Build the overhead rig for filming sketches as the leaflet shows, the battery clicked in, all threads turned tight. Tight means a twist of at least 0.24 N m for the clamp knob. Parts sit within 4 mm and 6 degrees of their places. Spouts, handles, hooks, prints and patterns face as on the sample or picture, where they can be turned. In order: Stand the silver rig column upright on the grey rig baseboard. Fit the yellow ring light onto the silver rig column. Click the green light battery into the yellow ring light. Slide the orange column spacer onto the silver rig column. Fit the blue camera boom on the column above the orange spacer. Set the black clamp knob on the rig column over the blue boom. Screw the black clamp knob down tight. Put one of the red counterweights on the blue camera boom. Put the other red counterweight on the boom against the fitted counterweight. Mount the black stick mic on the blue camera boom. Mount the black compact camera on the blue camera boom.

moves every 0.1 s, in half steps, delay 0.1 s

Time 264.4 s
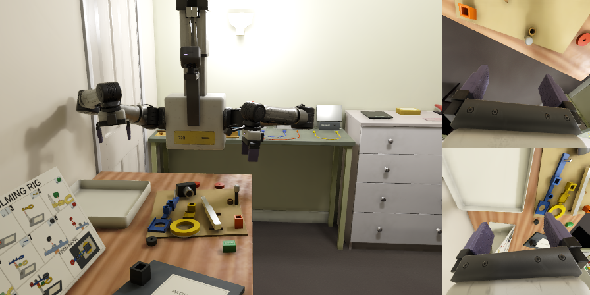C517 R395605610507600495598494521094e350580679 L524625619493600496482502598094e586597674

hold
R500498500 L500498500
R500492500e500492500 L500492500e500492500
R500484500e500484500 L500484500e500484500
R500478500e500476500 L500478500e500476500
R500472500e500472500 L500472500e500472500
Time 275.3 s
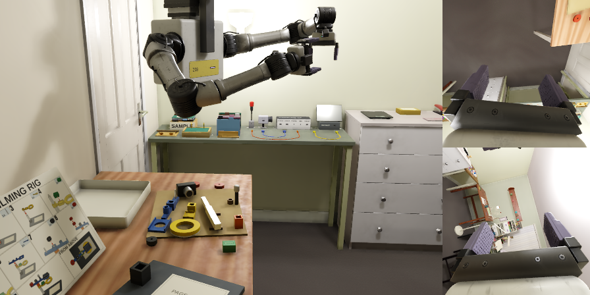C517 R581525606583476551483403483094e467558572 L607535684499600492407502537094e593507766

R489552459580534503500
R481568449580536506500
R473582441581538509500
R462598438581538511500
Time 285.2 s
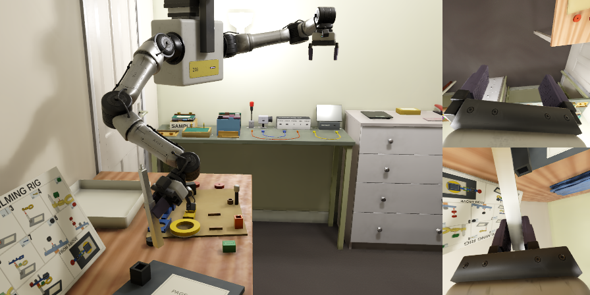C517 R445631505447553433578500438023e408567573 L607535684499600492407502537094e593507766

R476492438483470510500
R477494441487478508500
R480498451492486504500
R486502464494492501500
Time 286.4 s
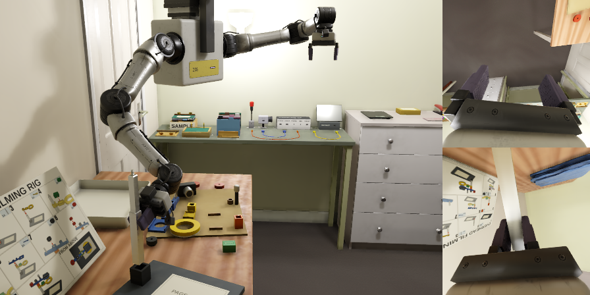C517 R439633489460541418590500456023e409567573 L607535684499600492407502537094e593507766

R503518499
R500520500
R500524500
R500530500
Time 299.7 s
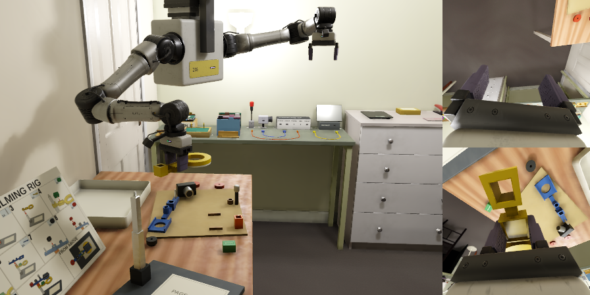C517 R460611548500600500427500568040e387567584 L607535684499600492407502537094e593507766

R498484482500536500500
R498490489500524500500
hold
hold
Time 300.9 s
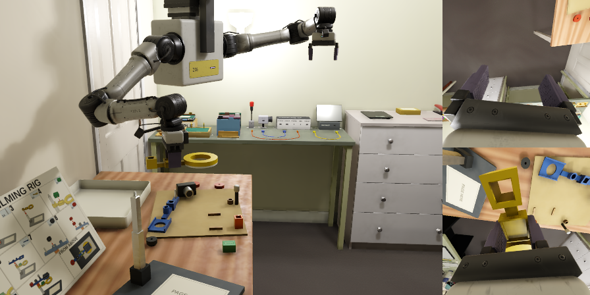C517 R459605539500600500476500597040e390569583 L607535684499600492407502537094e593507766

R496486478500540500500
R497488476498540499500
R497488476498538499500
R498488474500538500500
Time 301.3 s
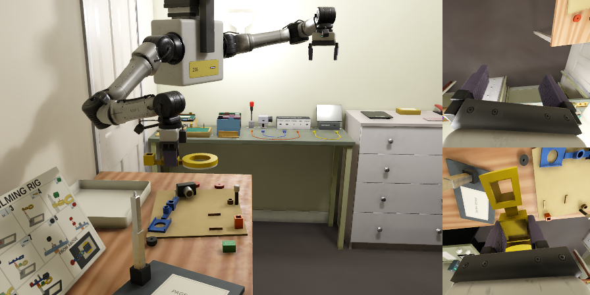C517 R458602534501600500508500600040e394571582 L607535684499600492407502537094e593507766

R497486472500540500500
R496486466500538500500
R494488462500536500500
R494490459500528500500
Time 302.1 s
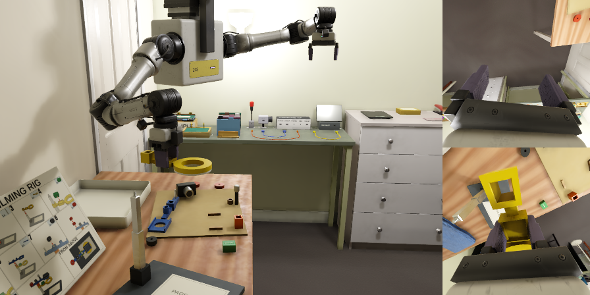C517 R457599521500600500544500590040e401571578 L607535684499600492407502537094e593507766

R499500494498500499500
hold
hold
B500499500
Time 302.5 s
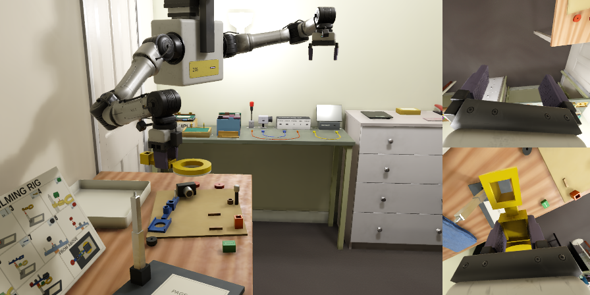C517 R457599520500600499544501590040e401571578 L607535684499600492407502537094e593507766

B505493500
B512481500
B521467500
B527456500
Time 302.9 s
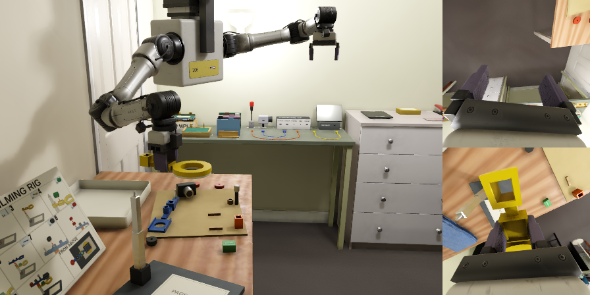C517 R456600512500600499544501590040e401571570 L606535676499600492407502537094e593507758

B531451500
B531451500
B528457500
B521466500
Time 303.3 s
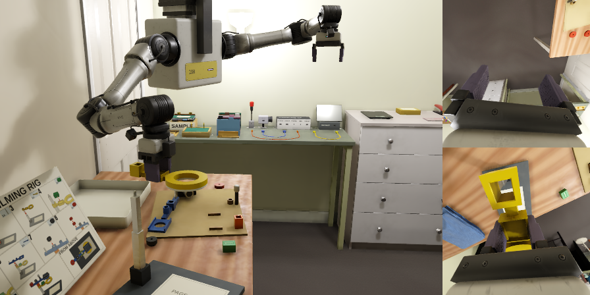C517 R454599488500600499544501590040e399571547 L604535652499600492407502537094e591507735

B512479500
hold
hold
hold
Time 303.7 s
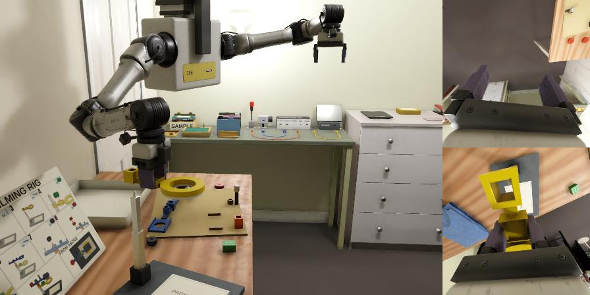C517 R454600482500600499544501590040e399571540 L604535646499600492407502537094e590507728

hold
hold
hold
R500508500
R501516498
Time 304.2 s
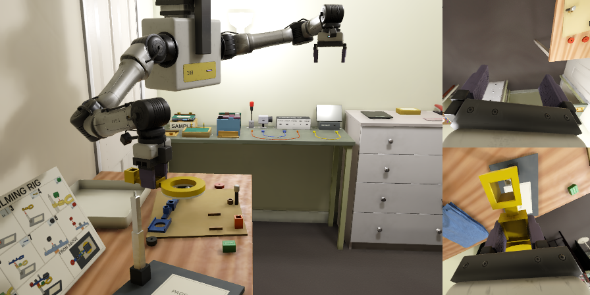C517 R454600483500600499544501590040e399571541 L604535647499600492407502537094e590507729

R503522499
R503522499501498498500
R502522501
R502520501
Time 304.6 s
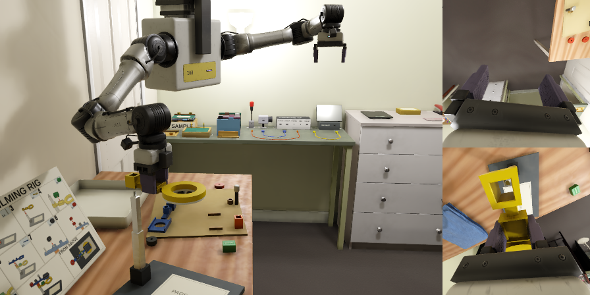C517 R454604483500600500543500590040e399573542 L604535646499600492407502537094e590507729

R501518498
R501520498
R498530499
R500540500
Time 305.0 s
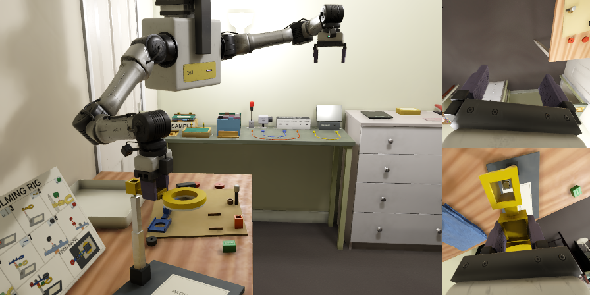C517 R454609482500600500544500590040e400574543 L604535646499600492407502537094e590507729

R500546500
R500550500
R500552500
R500552500
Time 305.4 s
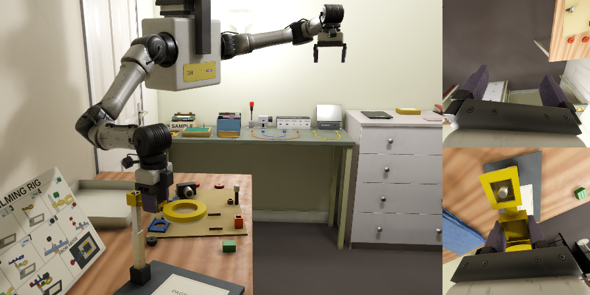C517 R454618482500600500544500590040e401578545 L604535646499600492407502537094e590507729

R500552500
R500552500
R500550500
R498544499
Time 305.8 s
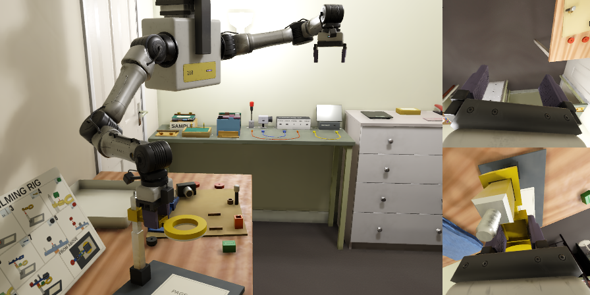C517 R454630483500600500543500590040e404581547 L604535646499600492407502537094e590507729

R500536500
R500524500
R501510498e499498497
hold
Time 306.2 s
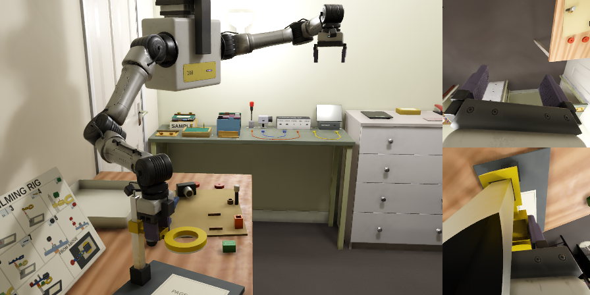C517 R454636482500600500543500590040e405583547 L604535646499600492407502537094e590507729

R500502500
hold
R500502500498500499524
hold
hold
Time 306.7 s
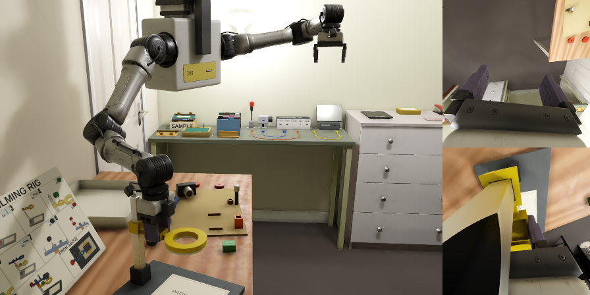C517 R454636482500600500544500590040e405582547 L604535646499600492407502537094e590507729

hold
hold
hold
hold
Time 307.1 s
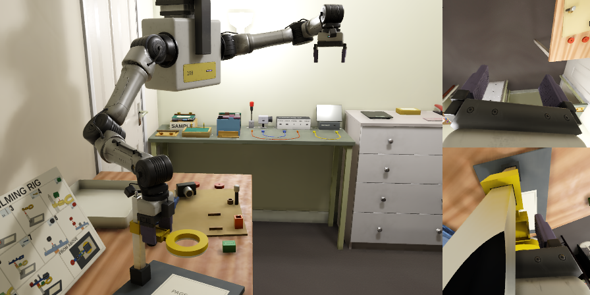C517 R454636482501600499544500590064e405582547 L604535646499600492407502537094e590507729

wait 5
R500496500
R500478500
R501458503500498500500
R513450516500494500500
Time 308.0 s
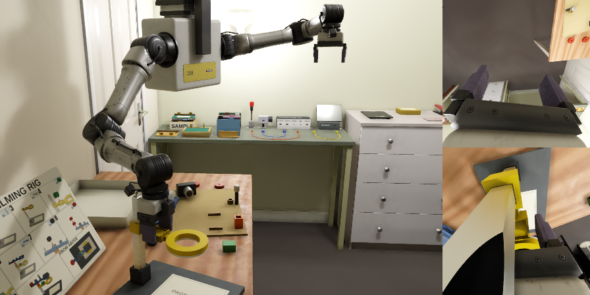C517 R454633482501600499543500590064e403581547 L604535646499600492407502537094e590507729

R528456531502486501500
R539476543502474501500
R540494544500464500500
R536506543500460500500
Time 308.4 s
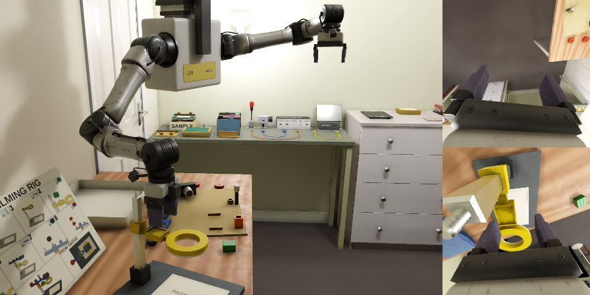C517 R460626489500600500531500595064e402581547 L604535646499600492407502537094e590507729

R534508540500460500500
R534508535500460500500
R534510535500460500500
R533512537501460498500
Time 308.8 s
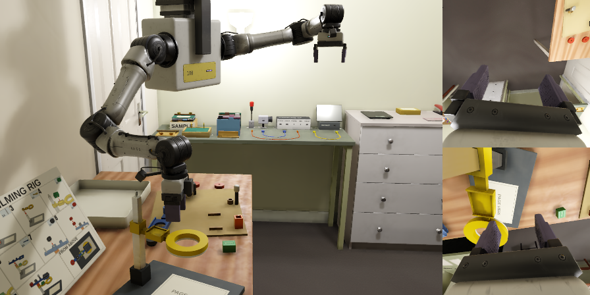C517 R467628497500600499502501600064e403582548 L604535646499600492407502537094e590507729

R531514536501460498500
R531514536502460501500e507500497
R533514537502460501500e509498497
R531514536500460500500
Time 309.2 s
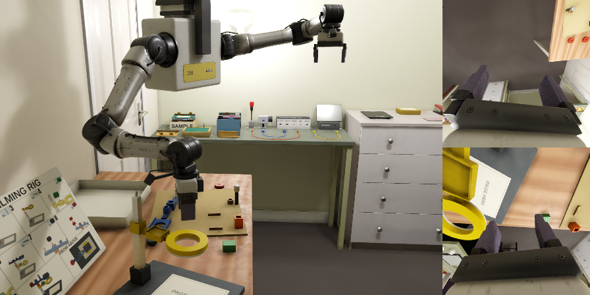C517 R474630505500600500474500596064e404583548 L604535646499600492407502537094e590507729

R531516536500460500500
R531518536500460500500
R533516534500460500500
R530518535500460500500
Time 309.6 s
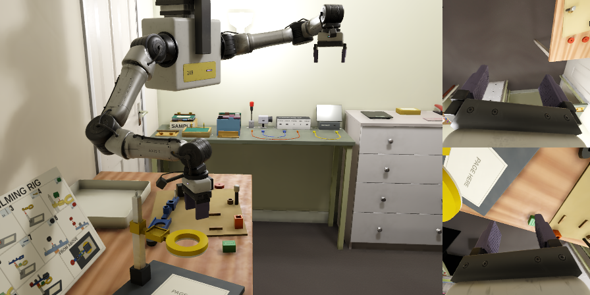C517 R480634512500600500447500585064e407584548 L604535646499600492407502537094e590507729

R530518535500460500500
R530520535500460500500
R533520534500460500500
R531522533500460500500
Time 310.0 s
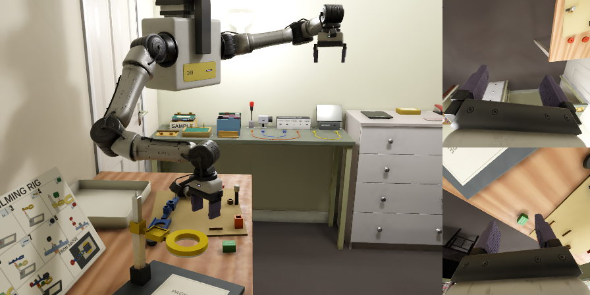C517 R487638519500600499425500566064e411586549 L604535646499600492407502537094e590507729

R529522532500460500500
R528524533500460500500
R528524533501460498500
R528526531503460499500
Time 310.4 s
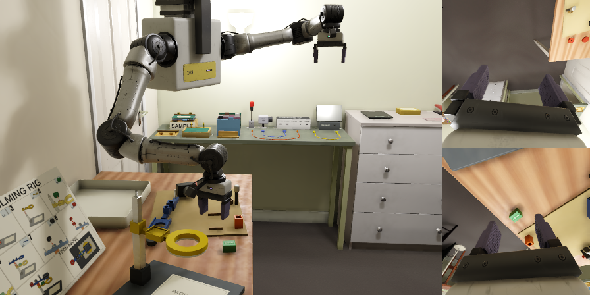C517 R493643526500600499409500542064e415588549 L604535646499600492407502537094e590507729

R528528531500460500500
R528530531500460500500
R526534530500460500500
R527540528500464500500
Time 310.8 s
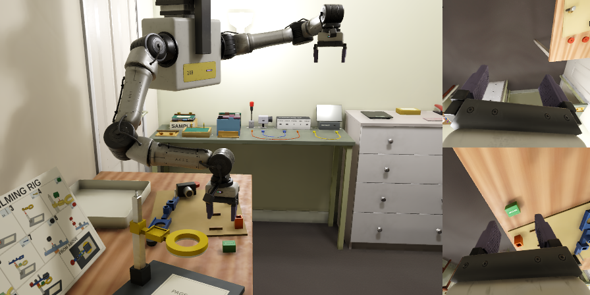C517 R498649533500600500401500514064e420590551 L604535646499600492407502537094e590507729

R524546528500468500500
R517544521500478500500
R509534508500490500500
R503520502
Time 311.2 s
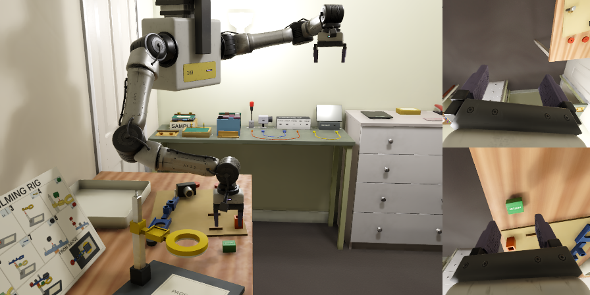C517 R502657537500600500400500494064e425593553 L604535646499600492407502537094e590507729

hold
hold
hold
R500520500
R501542503497502501500
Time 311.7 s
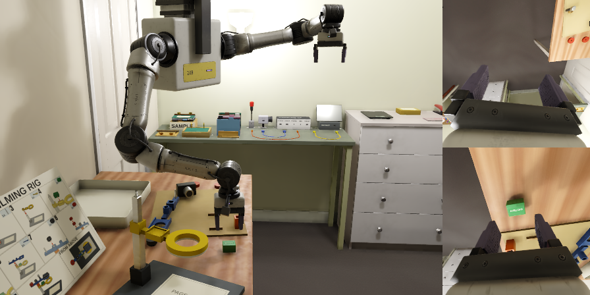C517 R503659538500600500400500494064e425593554 L604535646499600492407502537094e590507729

R501556503e515512513
R502554501
R499550497
R500548500
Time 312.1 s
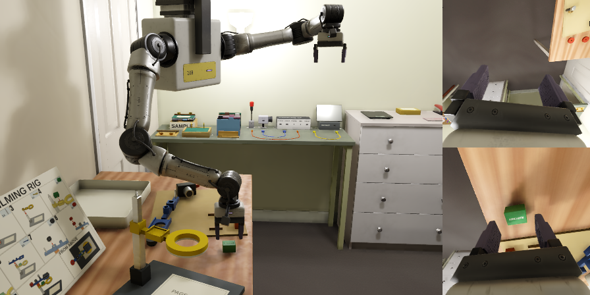C517 R503670538499600499400499495064e429596557 L604535646499600492407502537094e590507729

R499538502
R500526500
R500514500
hold
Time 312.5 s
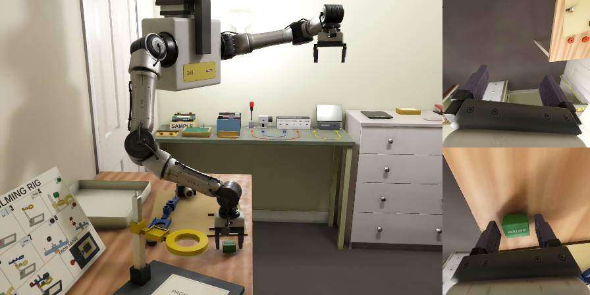C517 R503678538500600499400500495064e431598559 L604535646499600492407502537094e590507729

hold
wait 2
R500500500500500500460
R500500500500500500460
R500500500500500500460
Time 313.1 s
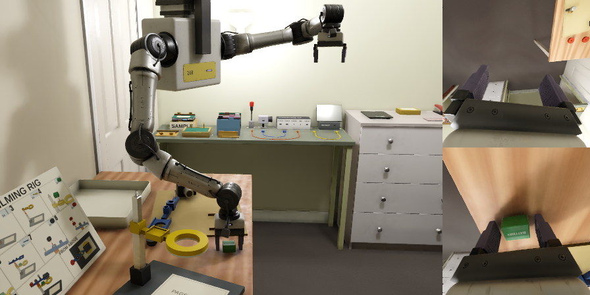C517 R503678538500600499400500495064e432597559 L604535646499600492407502537094e590507729

hold
R500500500500500500460
R500500500500500500460
R500500500500500500490
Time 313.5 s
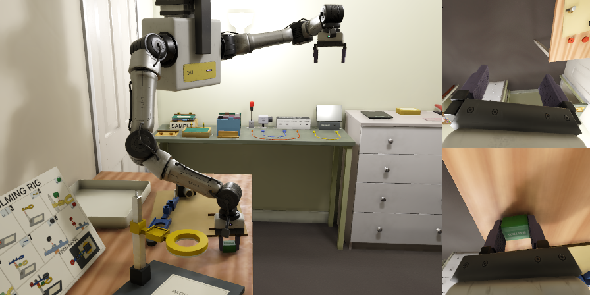C517 R503678538500600499400500495042e432597559 L604535646499600492407502537094e590507729

R500500500500500500490
R500496500500500500490
R498476499
R497452498500502500500
R488428489500504500500
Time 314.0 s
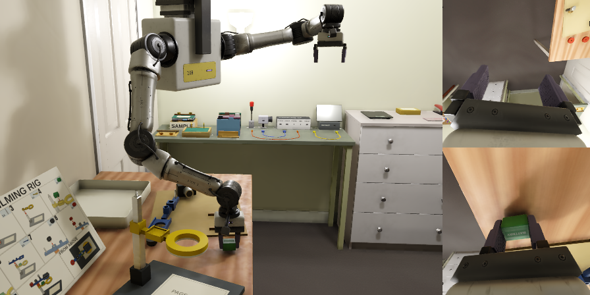C517 R502673538500600499400500495042e429596557 L604535646499600492407502537094e590507729

R478412483500508500500
R466406472502514501500
R456408465502518501500e446458461
R449414458502518501500
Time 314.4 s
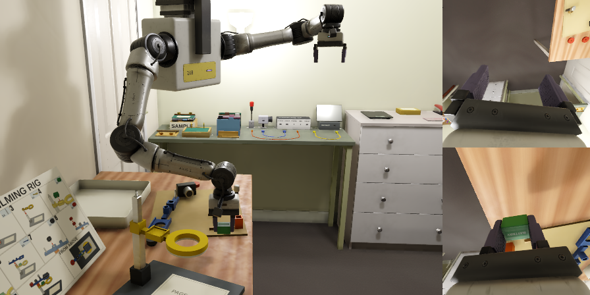C517 R496654533499600499400499504042e419590551 L604535646499600492407502537094e590507729

R444418450502518501500
R442424446502520501500
R439430444501520503500
R435436439501518503500
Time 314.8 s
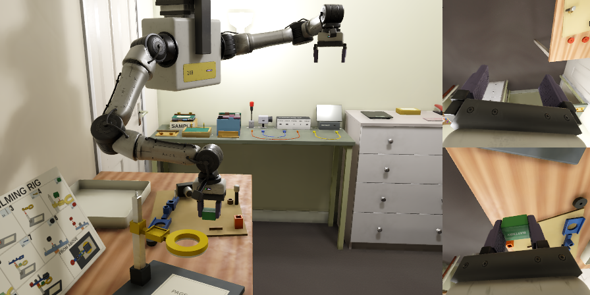C517 R484638522499600500402499518042e407580544 L604535646499600492407502537094e590507729

R435442435502518501500
R434450429502520501500
R435458425502520501500
R434468419501520503500
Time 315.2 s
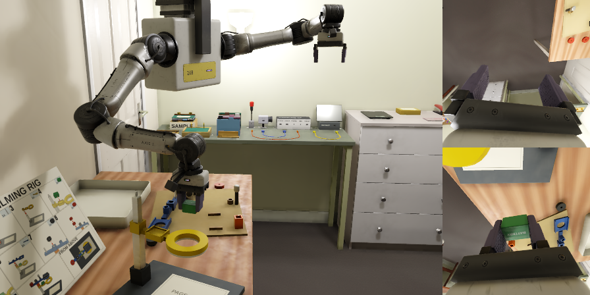C517 R471628507498600501405497531042e398570540 L604535646499600492407502537094e590507729

R434476415501518503500
R440488417502516501500
R447496421500514500500
R460504437
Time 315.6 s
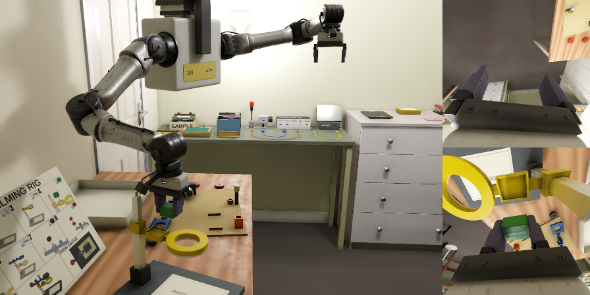C517 R458624490497600503409496542042e396564538 L604535646499600492407502537094e590507729

R474506453499504502500
R486508471
R491504482
R494502491
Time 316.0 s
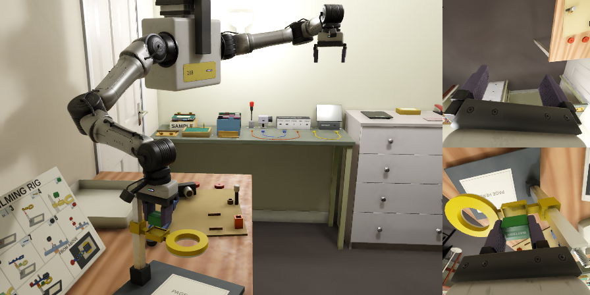C517 R454626483497600503410496544042e398565537 L604535646499600492407502537094e590507729

hold
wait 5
R502500501
hold
hold
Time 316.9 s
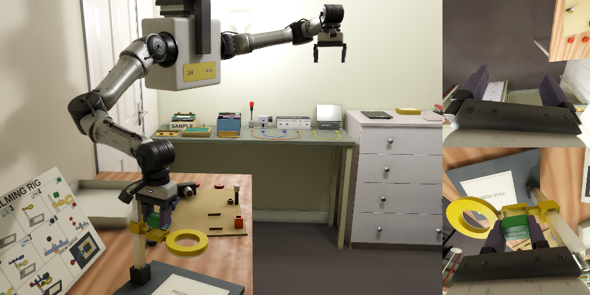C517 R454626483496600502410496544042e398565537 L604535646499600492407502537094e590507729

hold
R499506497497500501500
R499512497496500502500
R500518500495500504500
R500518500
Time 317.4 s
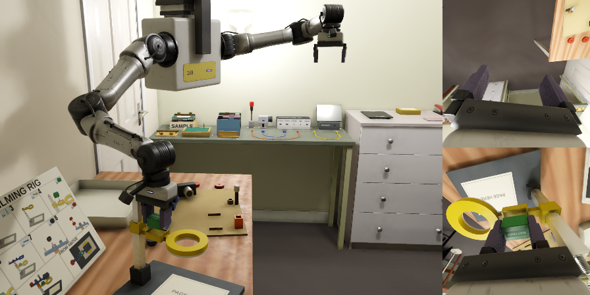C517 R454627482495600501410496544042e399565538 L604535646499600492407502537094e590507729

R500518500497500501500
R500516500
R500518500
R500522500
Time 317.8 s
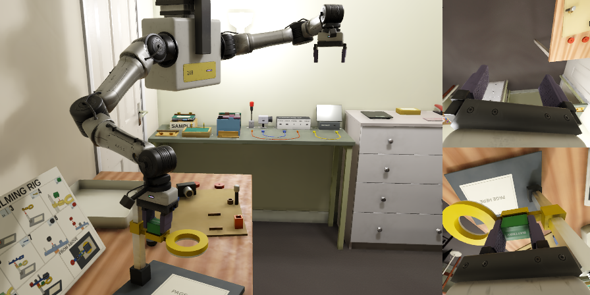C517 R454630482495600499410496544042e399567538 L604535646499600492407502537094e590507729

R499528502
R498532503 L499500502
R499532504
R498530506
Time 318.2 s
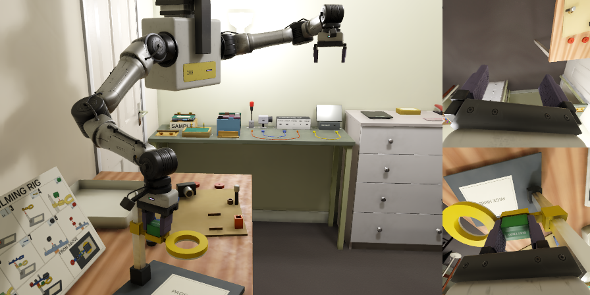C517 R454631482493600499411495545042e400568538 L604535646499600492407502537094e590507729

R499514504
R499502504
R501494503
R502488501
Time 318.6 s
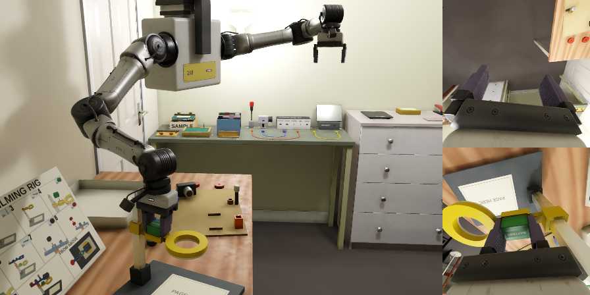C517 R454632482495600499410496544042e399567538 L604535646499600492407502537094e590507729

hold
hold
hold
R500502500
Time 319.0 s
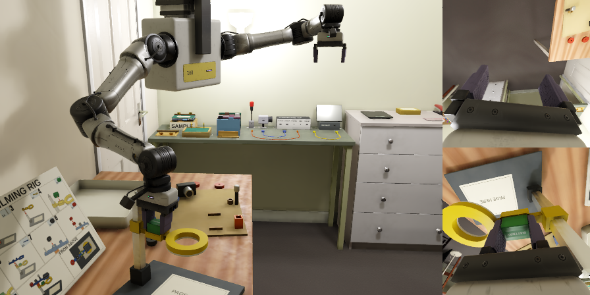C517 R454630482495600499410496544042e399567538 L604535646499600492407502537094e590507729

R500508500
hold
hold
hold
R500506500500500500515
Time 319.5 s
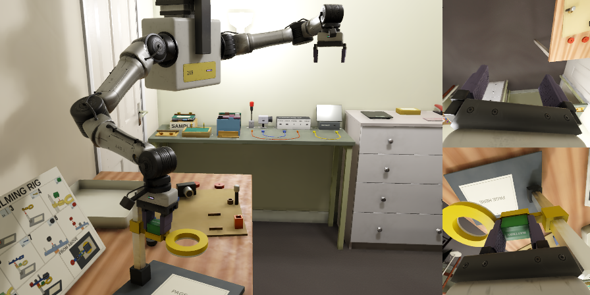C517 R454631482495600499410496544042e399567538 L604535646499600492407502537094e590507729

hold
hold
hold
hold
hold
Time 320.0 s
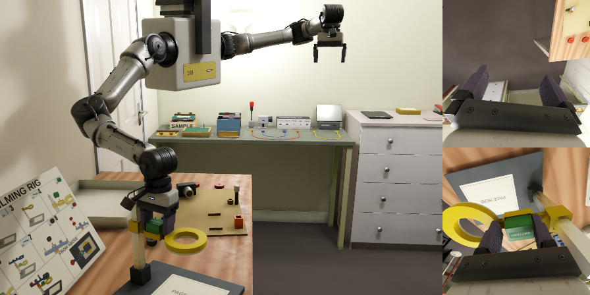C517 R455631482495600499410496544056e400567538 L604535646499600492407502537094e590507729

hold
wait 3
R496494502
R496474502
R503458509e481472492
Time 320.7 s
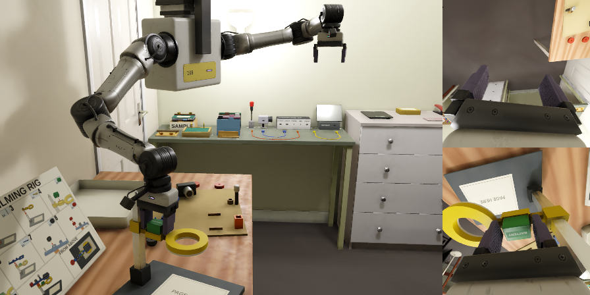C517 R454629482495600499410496544057e399566538 L604535646499600492407502537094e590507729

R513452523
R528468548498496499500
R543488572496492499500
R553506589494488498500
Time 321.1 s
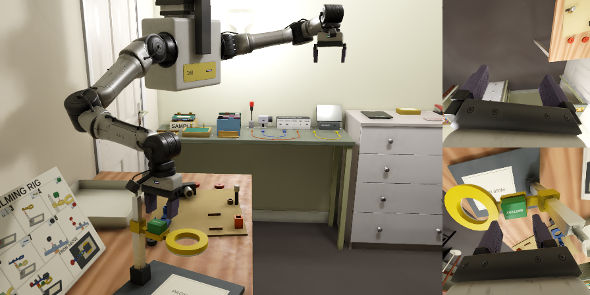C517 R459622491495600497409497542057e395562538 L604535646499600492407502537094e590507729

R556514593491486499500
R555518590491484499500
R557522591491482499500
R557524591491482499500
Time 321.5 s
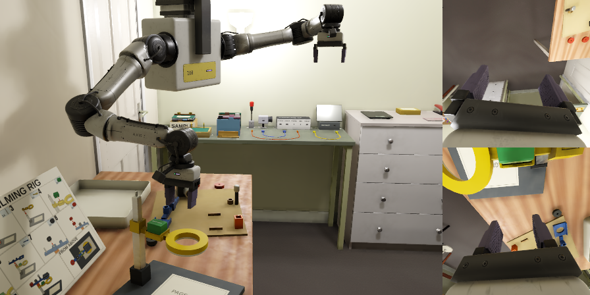C517 R471625510497599490405500531057e395568540 L604535646499600492407502537094e590507729

R554524592489484498500
R555524590489484498500
R555526590490482501500
R556528588490482501500
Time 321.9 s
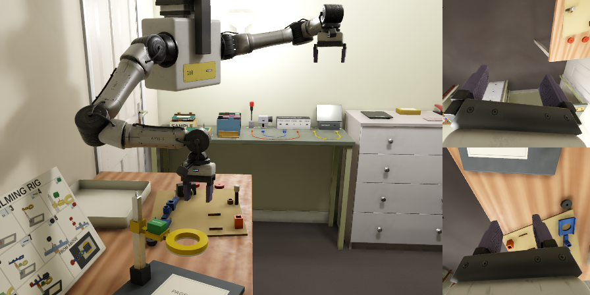C517 R482631529499598482402502519057e401578545 L604535646499600492407502537094e590507729

R553528589490484501500
R553530589490484501500
R555530590489484502500e555548530
R556530588489482502500
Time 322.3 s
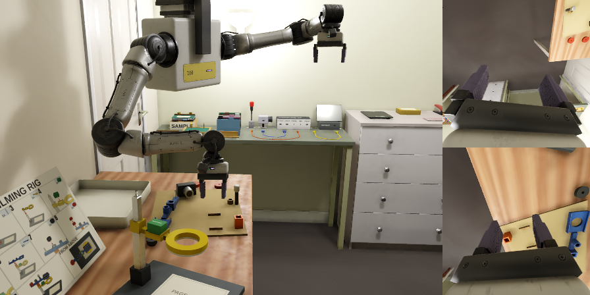C517 R491636545501597475400503509057e408586550 L604535646499600492407502537094e590507729

R555532587489482502500
R553536586489484502500
R553536586489484502500
R552536581492486502500
